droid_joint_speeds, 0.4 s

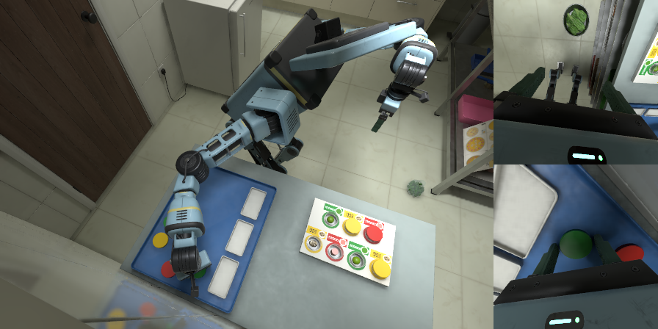R joints -40 59 79 69 79 -92 -20, 112 -809 16, 0 0 -100, -52 -86 0, 68. L joints 145 9 -85 92 114 -98 85, 431 -22 254, 0 0 -100, 0 -100 0, 110. Torso joints 340. Base. Camera 338 -831 1009, -27 43 -86, 85 52 0

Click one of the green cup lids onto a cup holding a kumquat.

[0.00, -0.01, 0.00, 0.01, 0.00, 0.00, 0.00, 0.57, 0.00, 0.00, 0.00, 0.00, 0.00, 0.00, 0.00, 0.00, 0.000, 0.000, 0.000, 0.000]
